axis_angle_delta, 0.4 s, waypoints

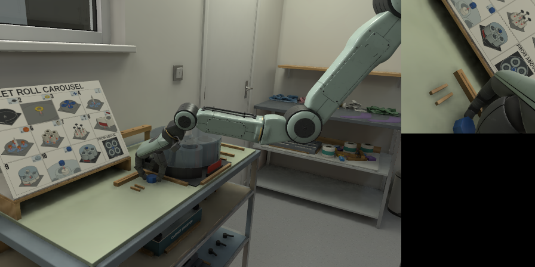R 697 266 903, 9 -19 -98, 92 40 0, 16, tips 19 32 148, 20 81 150, 7 52 89, -13 49 79. Base. Camera 23 988 1342, 53 -80 -27, -82 -56 5

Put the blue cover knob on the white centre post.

position: 0.0 0.0 1.2; gripper: 0.1; thumb: 0.2 2.0 -0.5; index: 0.3 -2.0 -0.5; middle: 0.1 0.0 -0.7; ring: 0.0 0.0 -0.6
base: 0.1 0.0 0.0
